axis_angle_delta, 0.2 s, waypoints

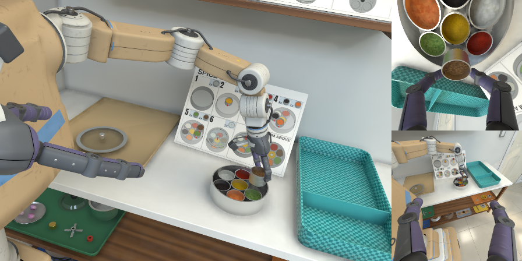R 279 -28 457, 18 86 -47, 96 -25 -8, 126, tips 0 -74 146, 0 74 147. L 489 537 93, 28 16 -95, -50 86 0, 46, tips 0 31 146, 0 -31 146. Base. Camera 473 -287 659, -21 84 -50, 94 31 12

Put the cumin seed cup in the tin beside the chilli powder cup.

right position: -0.1 0.0 0.0; rotation: 0.57 -0.77 0.27 0.1
left position: -0.1 0.1 -1.3; rotation: 0.83 -0.45 0.32 0.1; gripper: 3.1; thumb: 0.0 -0.8 -0.2; index: 0.0 1.4 -0.3
base: 0.0 0.0 0.0
